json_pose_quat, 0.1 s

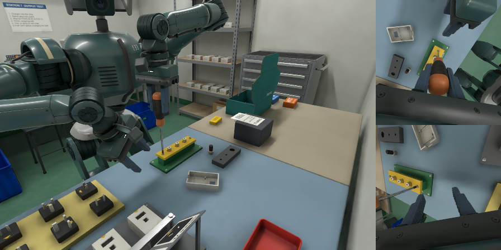R 370 -140 89, 3 49 -87, 36 -82 -45, 56. L 350 -43 204, 0 0 -100, -97 -23 0, 29. Base. Camera 775 -405 413, -59 68 -43, 76 65 -1
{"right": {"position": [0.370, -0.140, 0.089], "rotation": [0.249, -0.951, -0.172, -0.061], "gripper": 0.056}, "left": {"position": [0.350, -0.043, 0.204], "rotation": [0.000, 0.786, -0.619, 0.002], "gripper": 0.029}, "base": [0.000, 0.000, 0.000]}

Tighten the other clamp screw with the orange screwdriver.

{"left": {"position": [0.350, -0.041, 0.201], "rotation": [0.005, 0.616, -0.788, 0.000], "gripper": 0.000}}
